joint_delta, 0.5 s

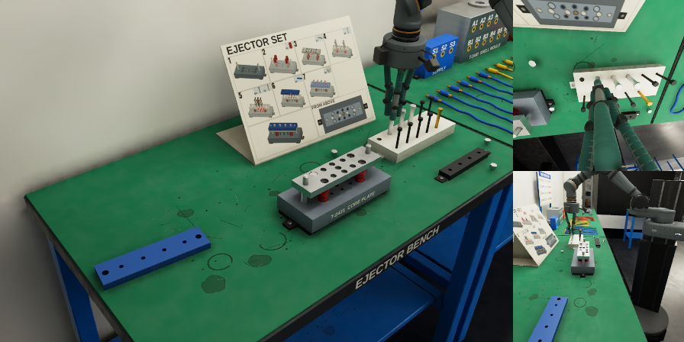R joints 64 9 43 84 -17 61 -69, 250 -552 94, -1 0 -100, -35 -94 0, 15. Torso joints 761. Base. Camera 790 575 722, -13 -82 -56, -99 16 0

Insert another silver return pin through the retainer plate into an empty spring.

R504492466475477572480492 B500500500
